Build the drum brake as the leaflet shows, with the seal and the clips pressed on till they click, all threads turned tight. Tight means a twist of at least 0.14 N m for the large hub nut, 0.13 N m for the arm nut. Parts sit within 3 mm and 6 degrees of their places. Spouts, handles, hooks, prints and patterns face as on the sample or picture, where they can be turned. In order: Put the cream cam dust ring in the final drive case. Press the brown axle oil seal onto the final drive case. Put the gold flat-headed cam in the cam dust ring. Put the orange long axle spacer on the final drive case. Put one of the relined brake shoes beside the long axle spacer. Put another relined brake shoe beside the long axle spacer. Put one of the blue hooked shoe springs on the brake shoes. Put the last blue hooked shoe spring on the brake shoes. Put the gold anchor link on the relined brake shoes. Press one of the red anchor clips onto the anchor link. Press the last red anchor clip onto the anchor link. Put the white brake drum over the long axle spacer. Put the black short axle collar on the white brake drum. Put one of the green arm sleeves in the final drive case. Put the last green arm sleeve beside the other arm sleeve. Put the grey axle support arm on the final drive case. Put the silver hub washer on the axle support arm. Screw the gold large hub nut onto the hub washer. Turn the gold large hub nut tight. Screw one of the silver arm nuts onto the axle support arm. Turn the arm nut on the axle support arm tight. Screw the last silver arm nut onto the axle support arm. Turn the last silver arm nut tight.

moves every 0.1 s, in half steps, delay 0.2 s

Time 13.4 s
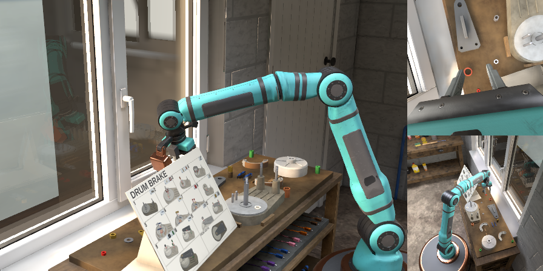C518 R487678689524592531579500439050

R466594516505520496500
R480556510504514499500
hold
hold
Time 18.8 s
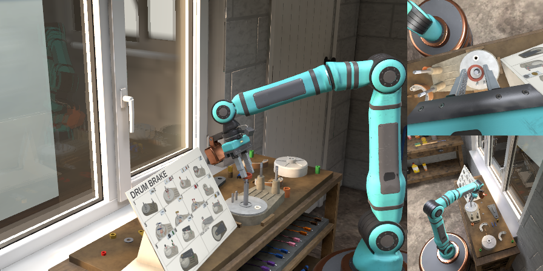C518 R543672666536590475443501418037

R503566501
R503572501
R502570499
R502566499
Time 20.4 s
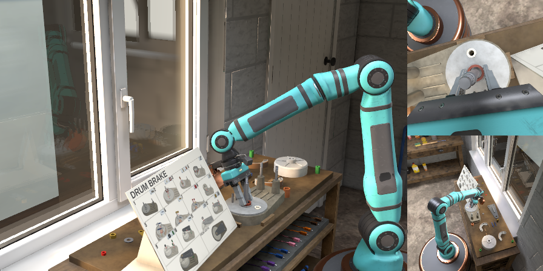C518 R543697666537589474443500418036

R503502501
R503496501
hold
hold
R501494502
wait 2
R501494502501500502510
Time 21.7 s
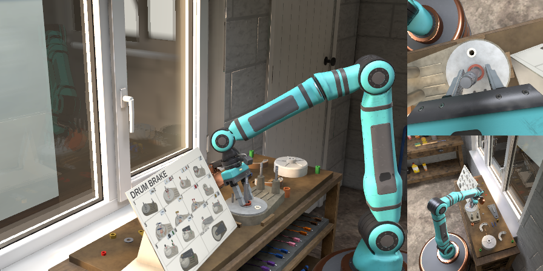C518 R543696666536590475443500418046

R503436501
R503410501
R503392501
R503382501
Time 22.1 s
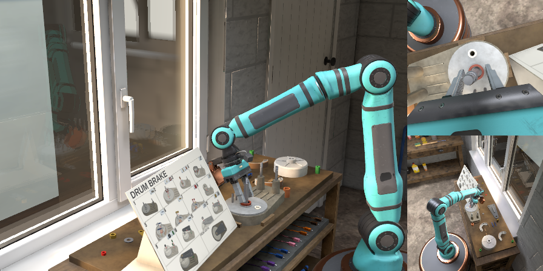C518 R543690666536590475443500418046

R501394516501500502500
R497422547503500505500
R494460585507500510500
R489496618509500513500
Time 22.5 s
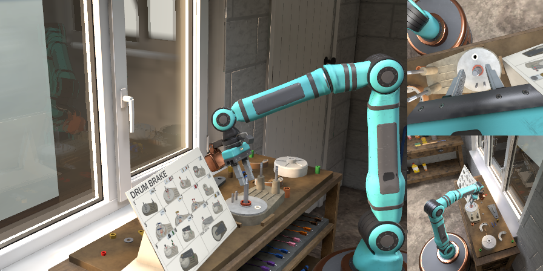C518 R542673668535590475443500418046

R488520638511500517500
R486534649514500517500
R487540653515500519474
R486542654515500519500
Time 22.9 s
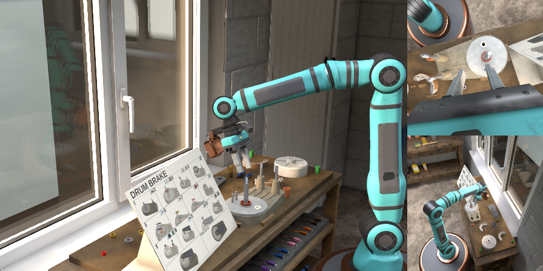C518 R540672685529594479443499418046

R486540654515500519500
R484540654513500520500
R484540654514500520500
R484542654515500519500
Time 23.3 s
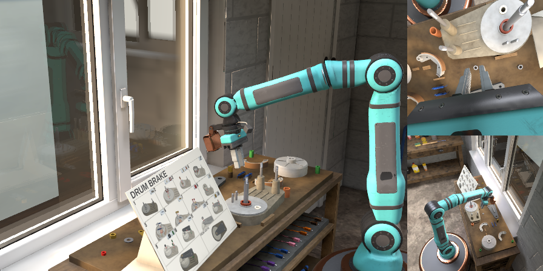C518 R538679709519597486442500418020

R485540654515500519500
R485540654516498520500
R486538644515498519500
R489532627513500518500
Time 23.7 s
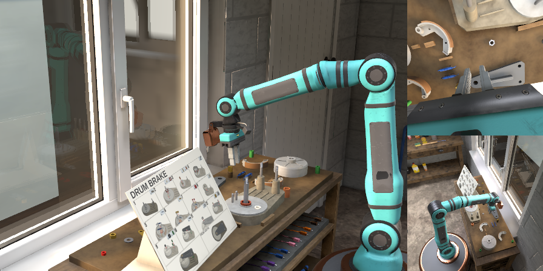C518 R535685733509599493442499418020

R492524596509500513500
hold
R497506527
hold
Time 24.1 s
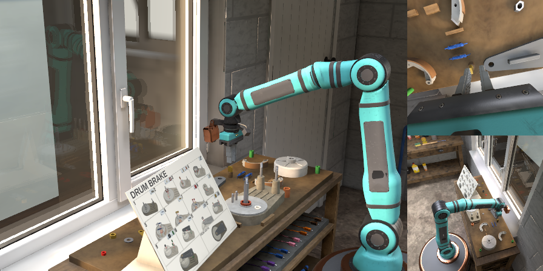C518 R533691753500600499442499418020

hold
hold
hold
R502510499500502500500
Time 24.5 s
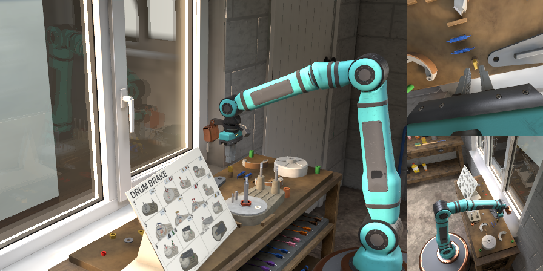C518 R532691755500600499442499418020

R503522498500504500500
R503538498
R503548498500504500500
R502544499
R502534499
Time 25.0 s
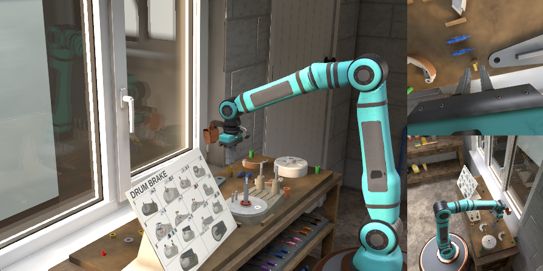C518 R533695754500600499441499419020

hold
hold
R502500499
hold
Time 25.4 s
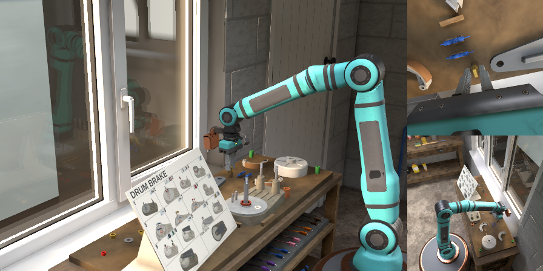C518 R533701754500600499440499420020

R502498499500500500480
hold
hold
hold
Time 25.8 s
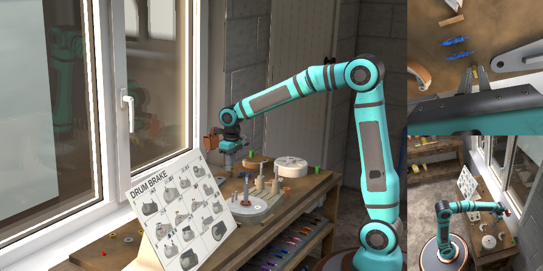C518 R533701754500600499440500420007

hold
hold
R500478500
R502454499
R503424498501498502500
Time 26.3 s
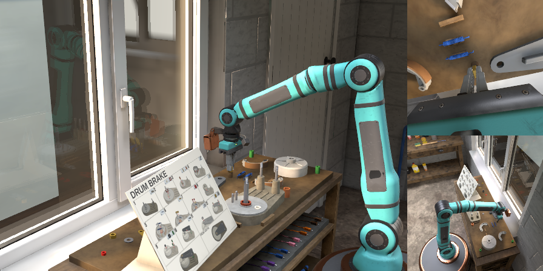C518 R533700754500600499440500420007

R507406492501494502500
R522406476500474500500
R540418456500452500500
R554434437500430500500
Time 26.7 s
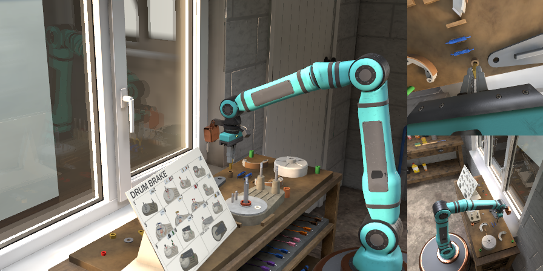C518 R534688753499600500444500417007

R561444423500418500500
R564450414500410500500
R562452411500408500500
R556454410500406500500
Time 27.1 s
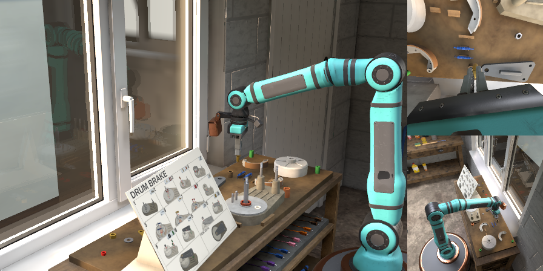C518 R542678742500600500482500402007

R553454409500406498500
R547454407498406498500
R544454407498406500500
R537454405498406499500
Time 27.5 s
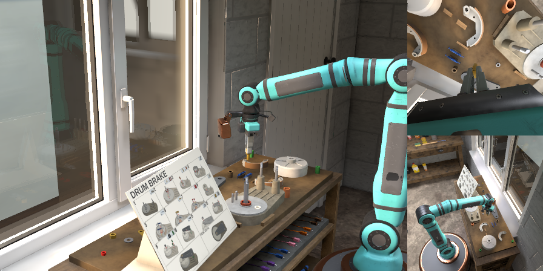C518 R551671728500600501533501406007

R532456404498406499500
R527464403498406499500
R523476402499406499500
R517494401500406500500
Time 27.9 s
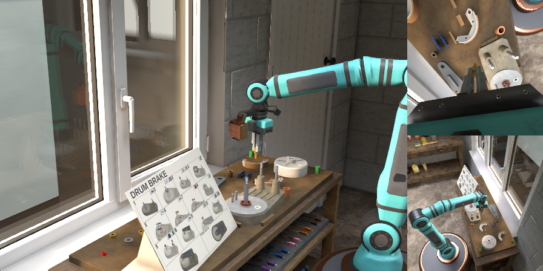C518 R556665713500600500576500434007

R511512401500406500500
R506530399500406500500
R502544398497406499500
R496554397498406498500
